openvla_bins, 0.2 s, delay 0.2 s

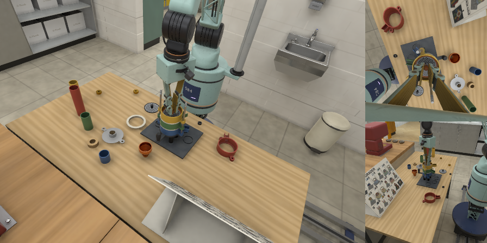R -45 -57 878, -10 70 70, -82 34 -46, 14. Base. Camera 774, 11 -71 -70

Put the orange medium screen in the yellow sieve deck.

128 129 128 128 128 128 10 128 128 128
